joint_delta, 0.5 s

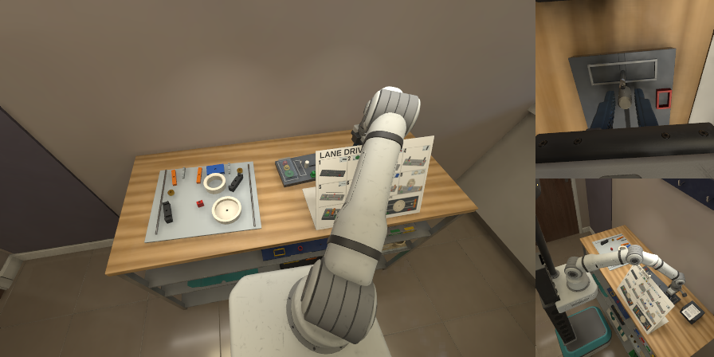R joints 32 62 64 0 54 51, 646 -368 48, 0 0 -100, -99 -11 0, 26. Torso joints 598. Base. Head -9 52. Camera -2 139 763, 61 -9 -78, -15 -99 0

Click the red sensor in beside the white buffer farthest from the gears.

R494459528500514506500 B500500500 E499500
